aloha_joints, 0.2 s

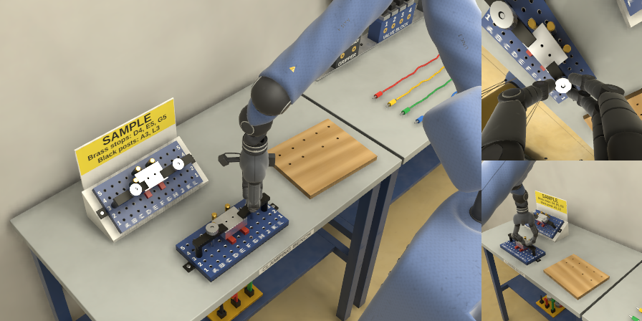R joints 133 8 -125 121 -45 23 -124, 585 66 958, 0 1 -100, 80 -60 0, 20, tips 0 -22 176, 15 21 177, -15 19 177. Torso joints 597. Base. Camera -259 766 2155, 57 -44 -70, -61 -79 1
[2.319, 0.142, -2.188, 2.109, -0.789, 0.407, -2.167, 0.13, 0.000, -0.022, 0.176, 0.015, 0.021, 0.177, -0.015, 0.019, 0.177, 0.597, 0.000, 0.000, 0.000]

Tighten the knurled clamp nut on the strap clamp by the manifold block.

[2.289, 0.162, -2.151, 2.105, -0.842, 0.397, -1.737, 0.03, 0.000, 0.006, 0.163, 0.015, 0.001, 0.169, -0.015, -0.001, 0.170, 0.597, 0.000, 0.000, 0.000]
